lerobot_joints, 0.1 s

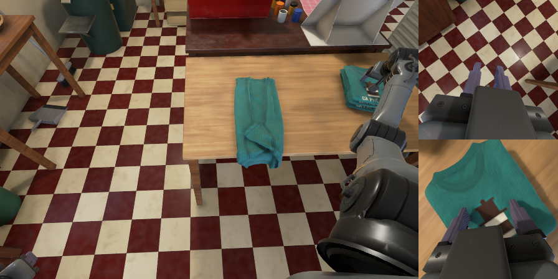R joints -5 55 90 46 -14 -67 14, 51 -1012 855, 2 -54 -84, -100 -4 0, 79. L joints 14 7 -13 118 28 -96 -20, 555 221 882, 57 -2 -82, -10 -99 -5, 28. Torso joints 327. Base. Head -52 58. Camera 202 -56 1446, 33 -42 -85, -79 -62 0
{"right_j1.pos": -4.9, "right_j2.pos": 54.6, "right_j3.pos": 89.8, "right_j4.pos": 45.6, "right_j5.pos": -13.8, "right_j6.pos": -67.1, "right_j7.pos": 13.9, "right_grip.pos": 84, "left_j1.pos": 13.8, "left_j2.pos": 7.1, "left_j3.pos": -13.1, "left_j4.pos": 117.6, "left_j5.pos": 28.1, "left_j6.pos": -95.8, "left_j7.pos": -19.7, "left_grip.pos": 30, "t1.pos": 326.7, "forward.pos": 0.0, "left.pos": 0.0, "turn_left.pos": 0.0, "pan.pos": -52.0, "tilt.pos": 57.9}

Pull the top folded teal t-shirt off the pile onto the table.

{"right_j1.pos": -4.5, "right_j2.pos": 52.4, "right_j3.pos": 89.8, "right_j4.pos": 49.3, "right_j5.pos": -14.5, "right_j6.pos": -69.1, "right_j7.pos": 14.4, "right_grip.pos": 84, "left_j1.pos": 13.9, "left_j2.pos": 7.1, "left_j3.pos": -12.9, "left_j4.pos": 117.6, "left_j5.pos": 28.1, "left_j6.pos": -95.8, "left_j7.pos": -19.8, "left_grip.pos": 30, "t1.pos": 326.4, "forward.pos": 0.0, "left.pos": 0.0, "turn_left.pos": 0.0, "pan.pos": -52.0, "tilt.pos": 57.9}
